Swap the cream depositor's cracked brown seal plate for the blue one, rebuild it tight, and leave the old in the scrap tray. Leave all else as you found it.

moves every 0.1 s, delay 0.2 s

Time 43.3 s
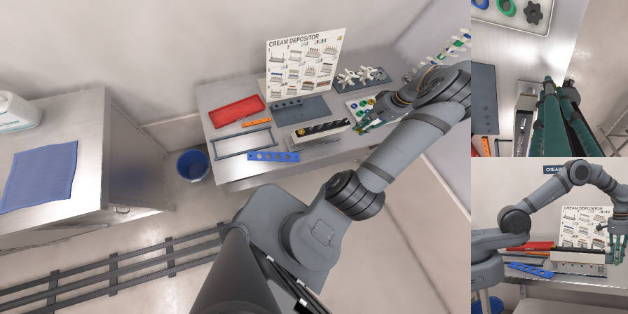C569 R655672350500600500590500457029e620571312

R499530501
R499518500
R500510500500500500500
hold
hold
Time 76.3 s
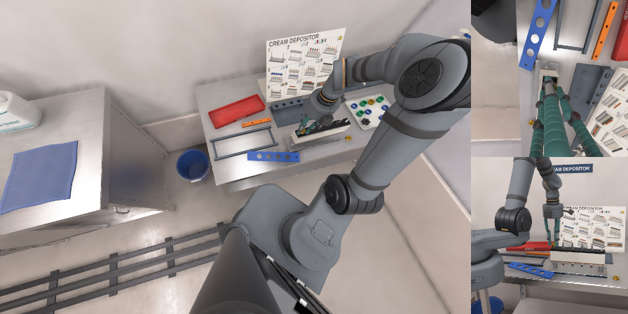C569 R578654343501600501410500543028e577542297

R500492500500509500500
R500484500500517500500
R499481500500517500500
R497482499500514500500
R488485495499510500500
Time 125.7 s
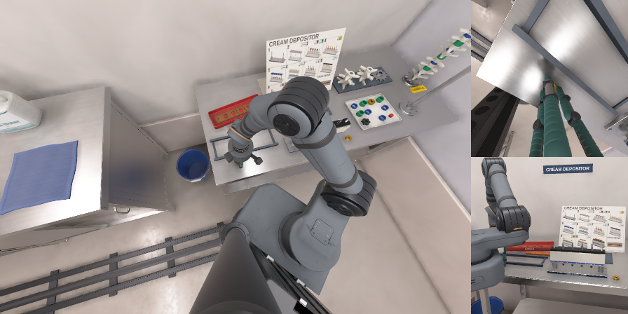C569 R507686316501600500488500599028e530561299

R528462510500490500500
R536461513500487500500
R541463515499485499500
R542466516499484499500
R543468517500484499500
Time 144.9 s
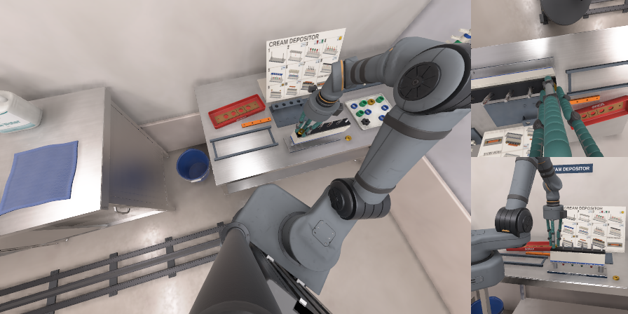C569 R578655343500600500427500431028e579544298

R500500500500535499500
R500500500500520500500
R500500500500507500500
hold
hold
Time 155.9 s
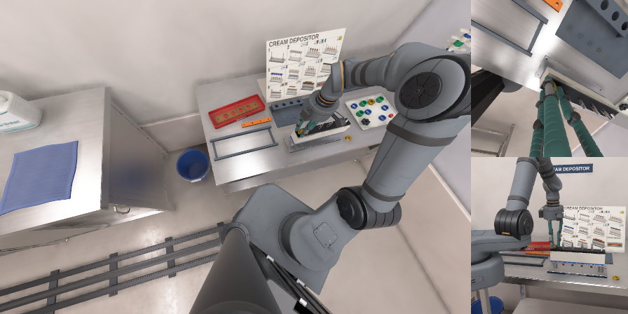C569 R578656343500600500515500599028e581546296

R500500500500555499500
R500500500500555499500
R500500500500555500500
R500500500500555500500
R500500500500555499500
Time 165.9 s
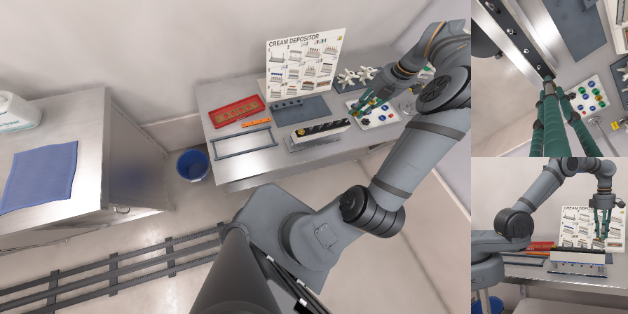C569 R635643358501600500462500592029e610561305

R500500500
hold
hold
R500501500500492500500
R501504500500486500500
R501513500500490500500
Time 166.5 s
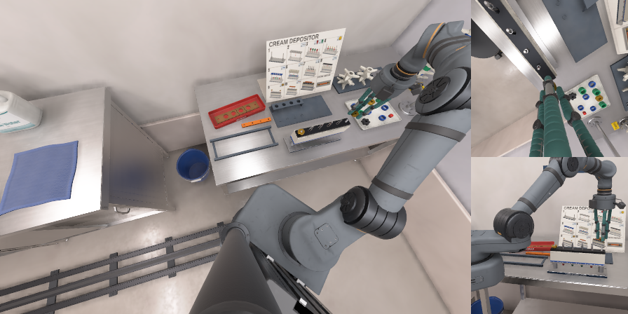C569 R635643358501600500461500592029e610561305

R500521500
R500521500
R500517500
R500513500
R500511500
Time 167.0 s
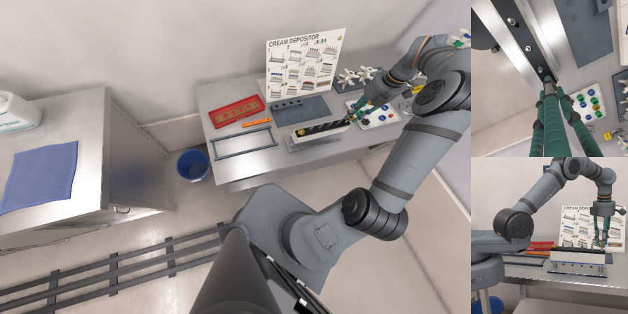C569 R635651358501600500450500587029e611563306

R500507500
hold
hold
R500502500500508500500
R500502500500519500500
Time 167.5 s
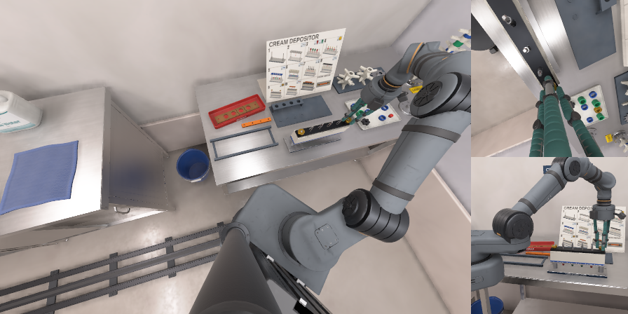C569 R635655358501600501450500587028e611565306

R500502500500534500500
R500502500500546500500
R500502500500552500500
R500502500500553500500
R500502500500554501500
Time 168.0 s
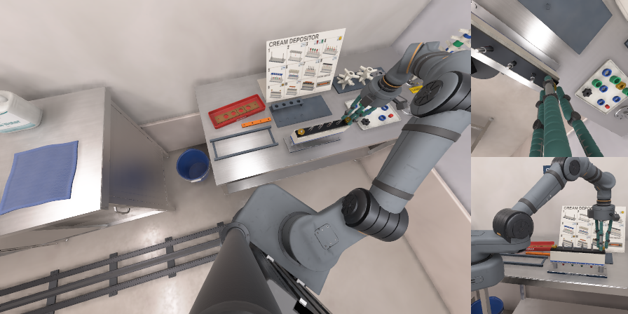C569 R635655358501600501504499600028e611564306

R500502500500553501500
R500502500500553500500e501503500
R500502500500553500500
R500502500500554500500
R500502500500554500500
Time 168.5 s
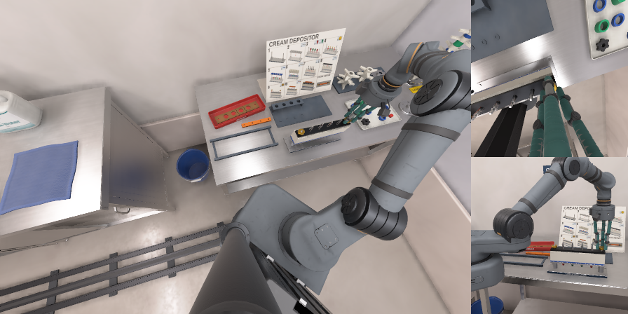C569 R635655358501600500585499553028e611564307

R500502500500553500500
R500501500500553500500
R500501500501553500500
R500501500501553500500
R500501500500553500500
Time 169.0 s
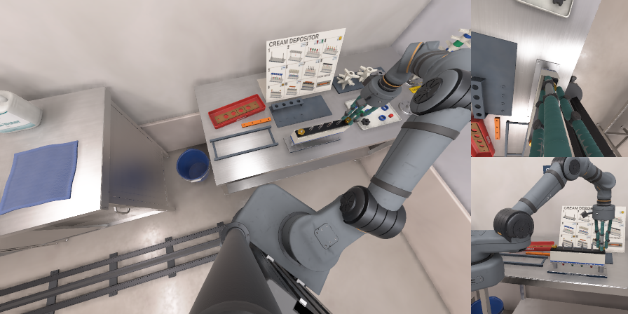C569 R635655358501600500591499459028e611563307

R500501500500553500500
R500500500500553500500
R500500500500552500500
R500500500500553500500e501502499
R500500500500553500500
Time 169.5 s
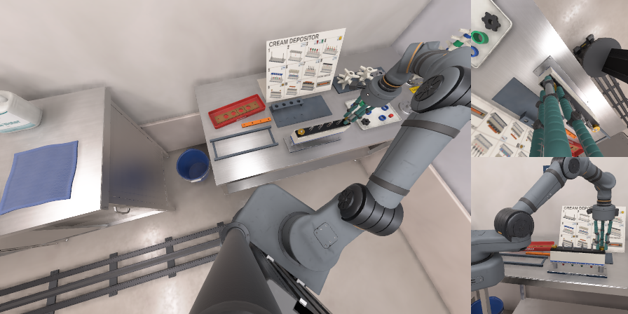C569 R635655358501600500516500401028e610562307

R500500500501553500500
R500500500500552500500
R500500500500552500500
R500500500500552500500
R500500500500553500500
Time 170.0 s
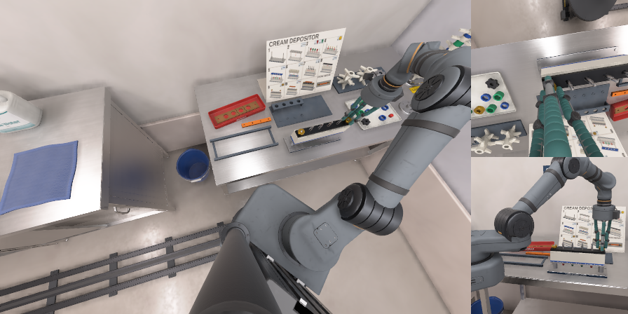C569 R635655358500600500427500431028e610562307

R500500500500552500500
R500500500500552500500
R500500500500551500500
R500500500500544500500
R500500500500534500500
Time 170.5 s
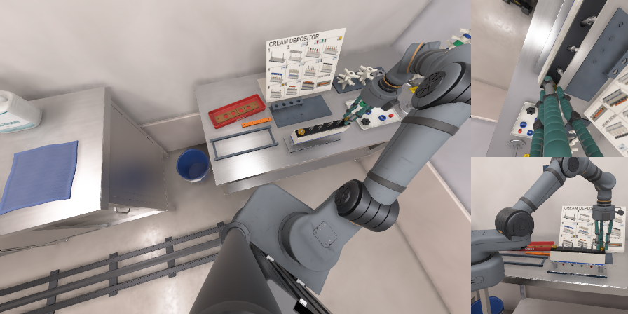C569 R635655358500600501402500521028e609561308

R500500500500520500500
hold
hold
hold
R500500500500489500510
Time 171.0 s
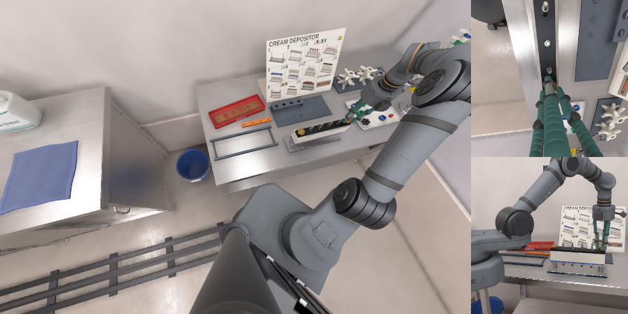C569 R635655358500600501420500559028e609560309

R500500500500477500508
R500500500500463500500
R501500500500452500500
R501500500500447500500e503504497
R500500500500447500500
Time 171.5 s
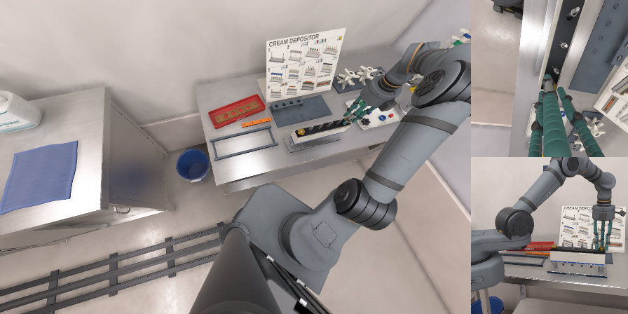C569 R635655358500600500402500522036e609561309

R500500500500447500500
R500500500500447500500
R500500500500448500500
R500500500500447500500
R500500500500447500500
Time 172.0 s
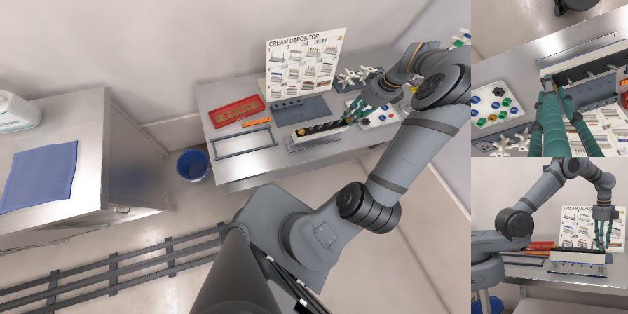C569 R635654358500600500434500424036e610562308

R500500500500447500500
R500500500500446500500
R500500500500446500500
R500500500500447500500
R500500500500448500500
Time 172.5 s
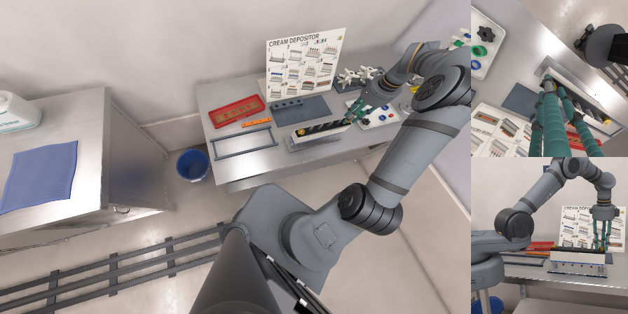C569 R635654358501600500518500402036e610562307

R500500500500447500500
R500500500499447500500e503506500
R500500500499447500500
R500500500500448501500
R500500500500448501500
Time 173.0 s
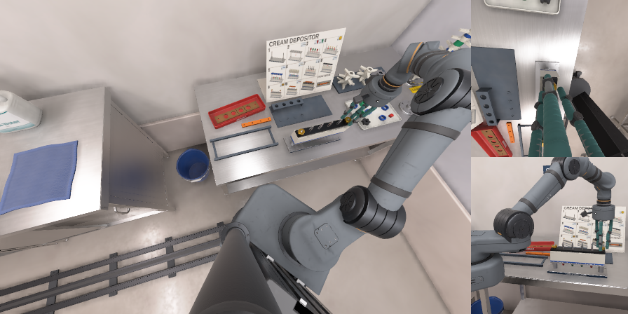C569 R635655358501600500592499461036e610563307

R500500500500447500500
R500500500500447500500
R500500500500447500500
R500500500500447500500
R500500500500447500500
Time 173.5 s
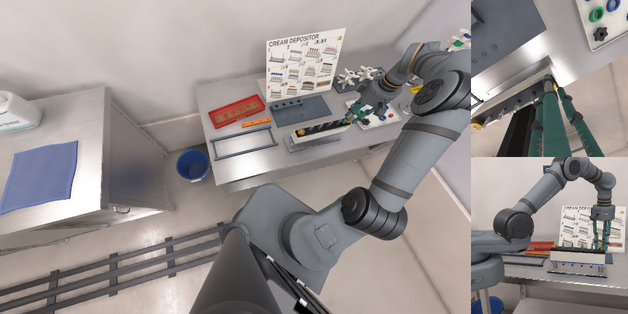C569 R635655358500600500584500555036e611564306

R500500500500447500500
R500500500500451500500
R500500500500466500500
R500500500500486500480
R500500500500504499500
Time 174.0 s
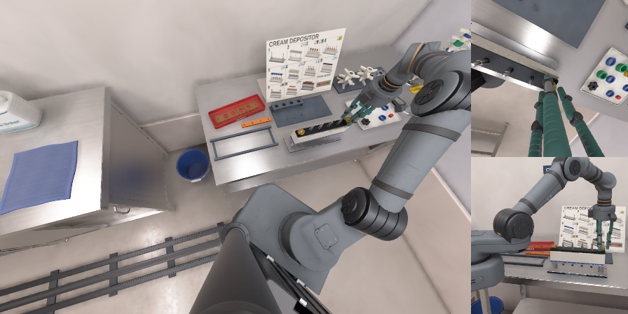C569 R635655358500600501506499600036e611564306

R500500500500518499500
R500500500500535500500
R500500500500549500500e501503500
R500500500500554500500
R500500500500555500500
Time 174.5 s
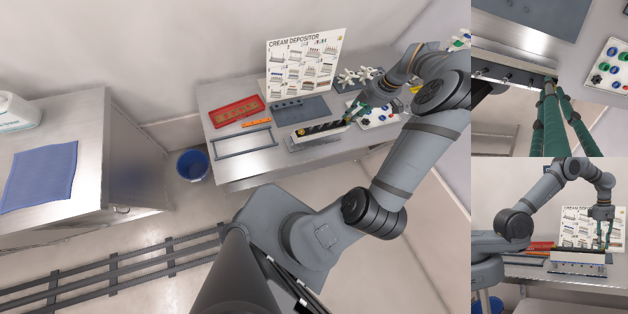C569 R635655358501600500536499593028e611564306

R500500500500555500500
R500500500500555500500
R500500500500555500500
R500500500501556500500
R500500500501555500500
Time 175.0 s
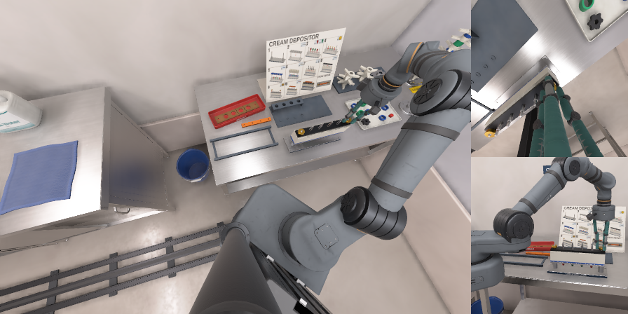C569 R635655358501600500598499518028e611564307

R500500500500555500500
R500500500500556500500
R500500500500555500500
R500500500500555500500e501501499
R500500500500555500500
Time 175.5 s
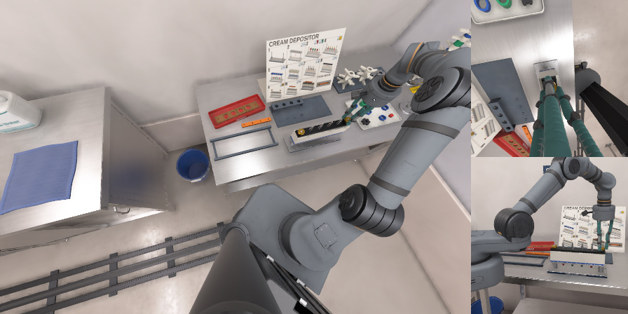C569 R635655358500600500566500425028e610563307

R500500500500556500500
R500500500500556499500
R500500500500555499500
R500500500500555500500
R500500500500555500500
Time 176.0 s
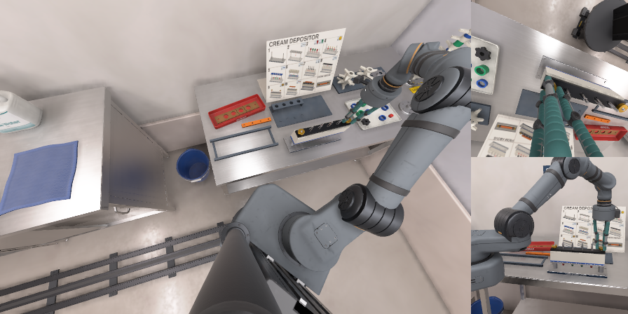C569 R635655358500600500470500405028e610563307

R500500500500555499500
R500500500500555500500
R500500500500555500500
R500500500500556500500e500501500
R500500500500554500500
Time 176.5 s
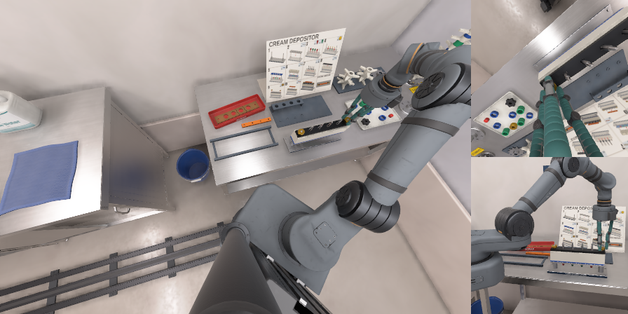C569 R635655358500600500403500476028e610561308

R500500500500546500500
R500500500500536500500
R500500500500520500500
R500500500500507500500
hold
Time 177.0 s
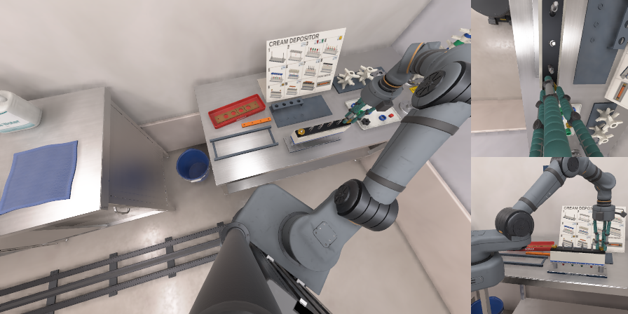C569 R635655358500600500417500556028e609561308

hold
R500500500500489500510
R500500500500476500508
R500500500500463500500
R500500500500453500500
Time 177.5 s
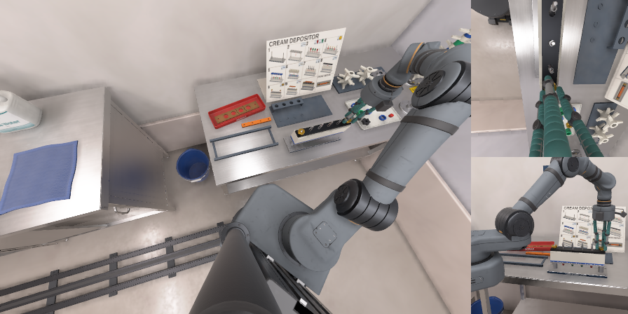C569 R635655358500600500412500548033e609561308

R500500500500449500500
R500500500500448500500
R500500500500447500500
R500500500500447500500
R500500500500447500500
